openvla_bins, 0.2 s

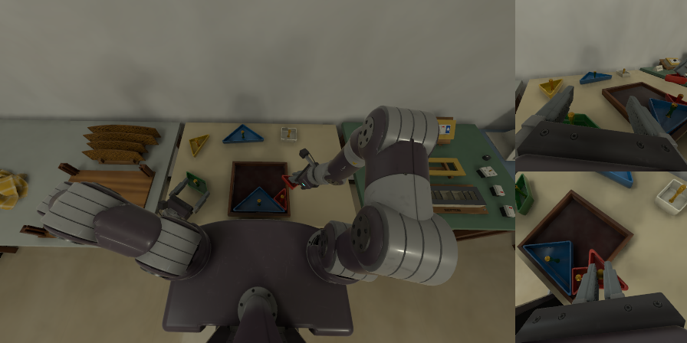R 149 25 784, -40 10 91, 66 -66 36, 15. L -246 66 774, 50 -72 48, 86 49 -16, 94. Base. Camera 837, 0 -48 -88

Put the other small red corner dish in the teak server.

102 120 132 127 125 122 0 128 128 128 128 128 128 255 128 128 128
